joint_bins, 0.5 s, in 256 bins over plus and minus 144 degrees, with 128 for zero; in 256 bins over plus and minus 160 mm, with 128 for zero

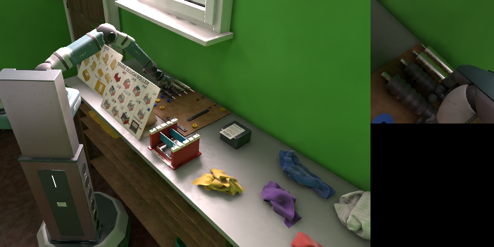R joints 49 63 79 1 2, 523 -502 891, 1 1 -100, 64 -77 0, 20, tips 15 23 125, 15 71 126, 6 43 74. Torso joints 747. Base. Camera -1179 -617 1890, 80 -1 -59, 1 -100 2

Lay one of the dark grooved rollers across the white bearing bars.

128 128 128 128 128 25 128 134 128 128 123 128 128 128 128 128 128 128 128
